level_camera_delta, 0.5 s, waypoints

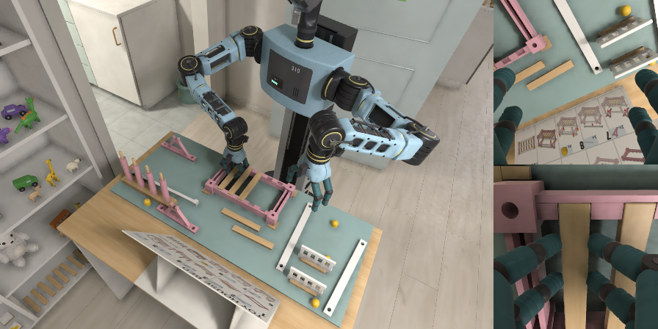R -4 907 789, 1 100 -1, 87 -2 -50, 18, tips 19 -18 130, 19 16 131, -19 16 131, -19 -18 130. L 200 652 506, 0 100 0, 52 0 -86, 96, tips 19 55 131, 19 -56 132, -19 -56 132, -19 56 132. Base. Camera 961, 4 74 67, 100 -5 0

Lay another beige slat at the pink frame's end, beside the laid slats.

R500500500500500500505t500498500i500504500m500503500r500497500 L445618496500566501463t500479500i500520500m500520500r500480500 B500500500
